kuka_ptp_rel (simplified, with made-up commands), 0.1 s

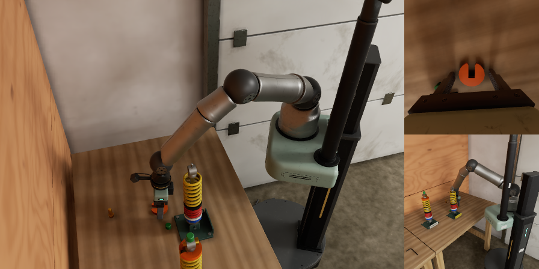R joints -55 56 -22 92 31 32 -1, 490 367 16, 9 3 -100, 32 -95 0, 80. Torso joints 534. Base. Camera 157 1212 1168, 15 -73 -67, -98 -21 0

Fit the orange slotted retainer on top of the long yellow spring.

PTP_REL {A1 0.00, A2 -0.07, A3 0.00, A4 0.03, A5 -0.01, A6 0.01, A7 0.00}
GRIP(40.1)
